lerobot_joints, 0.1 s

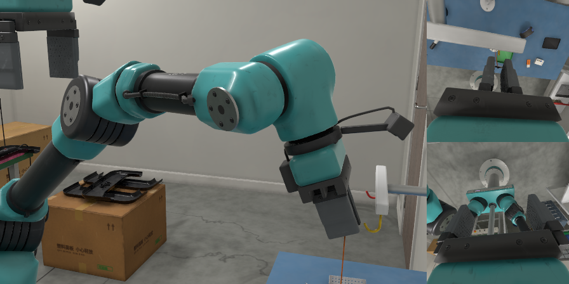R joints -42 11 78 -15 105 38, 431 -124 1409, 0 0 -100, 4 -100 0, 94. L joints -31 53 43 -30 77 35, 783 -10 1227, 37 3 -93, 6 -100 0, 15. Camera 846 -598 1478, -36 90 -25, 93 37 0
{"right_j1.pos": -42.3, "right_j2.pos": 10.5, "right_j3.pos": 77.7, "right_j4.pos": -15.2, "right_j5.pos": 105.0, "right_j6.pos": 37.6, "right_grip.pos": 100, "left_j1.pos": -31.0, "left_j2.pos": 52.6, "left_j3.pos": 42.9, "left_j4.pos": -29.9, "left_j5.pos": 77.1, "left_j6.pos": 35.5, "left_grip.pos": 16}

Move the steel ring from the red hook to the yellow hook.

{"right_j1.pos": -42.3, "right_j2.pos": 10.5, "right_j3.pos": 77.7, "right_j4.pos": -15.2, "right_j5.pos": 105.0, "right_j6.pos": 37.6, "right_grip.pos": 100, "left_j1.pos": -30.9, "left_j2.pos": 52.8, "left_j3.pos": 42.4, "left_j4.pos": -29.8, "left_j5.pos": 77.3, "left_j6.pos": 35.3, "left_grip.pos": 5}
